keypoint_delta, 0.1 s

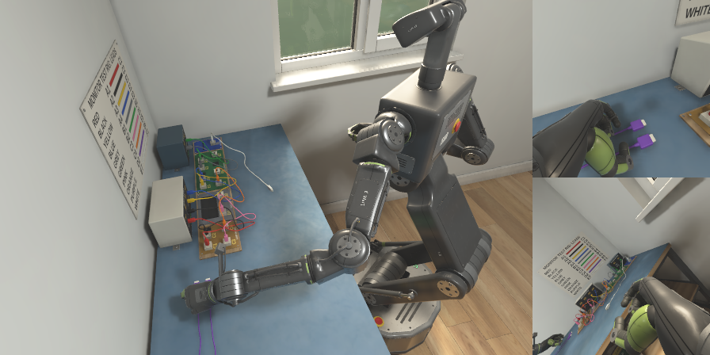R 301 768 1116, -68 9 -72, -73 1 69, 9, tips 18 30 106, 18 64 108, 7 44 74, -10 40 66, -21 39 60. L -266 873 515, -10 88 46, 98 0 20, 15, tips 17 -26 106, 17 -68 108, 6 -44 74, -10 -40 66, -21 -39 59. Base. Camera 898, -6 65 76, 100 9 0

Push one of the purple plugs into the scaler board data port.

R500500500504500497497500503i500500500m500500500r500500500l500500500 L509516517503508486503507487t500500500m500500500r500500499l500500500 B500500500
